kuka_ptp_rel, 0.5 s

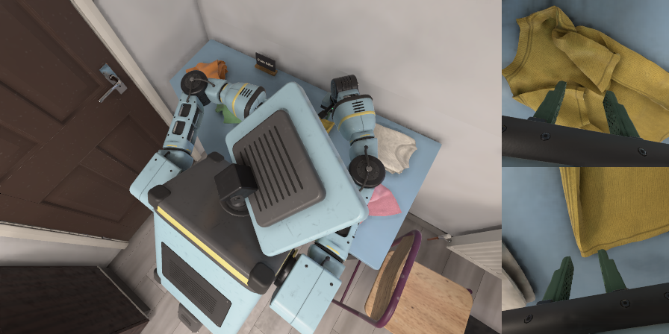R joints 125 1 -89 44 88 -89 44, 668 -35 882, 8 0 -100, 0 100 0, 35. L joints 131 28 -91 115 97 -89 17, 433 78 893, 1 0 -100, 94 35 1, 53. Torso joints 325. Base. Camera 66 -163 1746, 25 30 -92, 59 -80 -10

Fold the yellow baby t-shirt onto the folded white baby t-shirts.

R: PTP_REL {A1 -0.03, A2 -0.04, A3 -0.02, A4 -0.09, A5 0.00, A6 0.02, A7 -0.04}
L: PTP_REL {A1 -1.90, A2 -5.80, A3 -0.37, A4 -4.59, A5 -1.59, A6 0.50, A7 -16.88}
L: GRIP(55.6)
